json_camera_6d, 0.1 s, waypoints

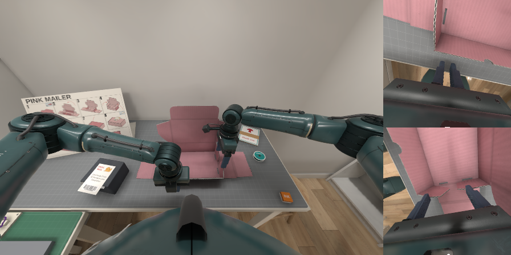R 129 126 560, -7 82 57, -3 -58 82, 87. L -64 230 483, -1 73 68, 100 -1 2, 14. Base. Head 0 42. Camera 1407, 0 -74 -67
{"right": {"position": [0.129, 0.126, 0.560], "rotation": [-0.997, -0.036, -0.067, -0.034, -0.578, 0.816], "gripper": 0.087}, "left": {"position": [-0.064, 0.230, 0.483], "rotation": [-0.021, -0.681, 0.732, 1.000, -0.007, 0.022], "gripper": 0.014}, "base": [0.000, 0.000, 0.000], "head": [0.001, 0.735]}

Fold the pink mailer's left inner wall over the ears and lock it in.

{"right": {"position": [0.130, 0.132, 0.571], "rotation": [-0.997, -0.033, -0.070, -0.038, -0.580, 0.814], "gripper": 0.079}, "left": {"position": [-0.114, 0.230, 0.484], "rotation": [-0.021, -0.666, 0.746, 1.000, -0.024, 0.007], "gripper": 0.014}, "base": [-0.001, 0.000, 0.000], "head": [0.001, 0.733]}
